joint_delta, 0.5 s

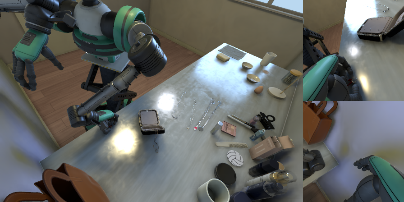R joints 111 14 -77 108 -110 103 -91, 424 74 290, 0 0 -100, 100 0 0, 96, tips 15 -12 123, 21 106 124, 4 106 125, -13 107 122, -28 104 102. L joints -65 143 41 99 119 -84 -137, 371 256 -4, 2 19 -98, 99 -10 0, 15, tips 18 -26 107, 17 -68 107, 7 -43 75, -10 -40 66, -21 -39 59. Torso joints 231. Camera 656 506 621, -65 -16 -75, -36 93 11

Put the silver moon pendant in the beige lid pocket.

L498500499499498502499493t500495500i500505500m500500500r500500500l500500500
